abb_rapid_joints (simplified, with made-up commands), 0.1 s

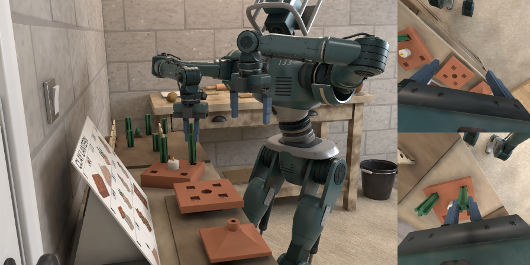R joints 97 34 -95 110 95 -87 42, 411 -100 135, 0 0 -100, -55 83 0, 22. L joints 111 43 -92 110 -71 97 -112, 404 160 246, 0 0 -100, 0 100 0, 110. Torso joints 393. Base. Camera 1225 907 479, -62 -74 -24, -76 65 -3
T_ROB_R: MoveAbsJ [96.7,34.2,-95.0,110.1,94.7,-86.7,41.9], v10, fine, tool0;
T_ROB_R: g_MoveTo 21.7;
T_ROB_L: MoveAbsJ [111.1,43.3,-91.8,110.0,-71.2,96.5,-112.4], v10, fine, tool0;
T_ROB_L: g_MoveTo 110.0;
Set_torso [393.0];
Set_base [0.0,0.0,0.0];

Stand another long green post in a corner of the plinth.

T_ROB_R: MoveAbsJ [96.1,34.1,-95.4,110.1,93.9,-86.1,41.9], v40, fine, tool0;
T_ROB_R: g_MoveTo 15.7;
Set_base [-0.1,-0.1,0.0];
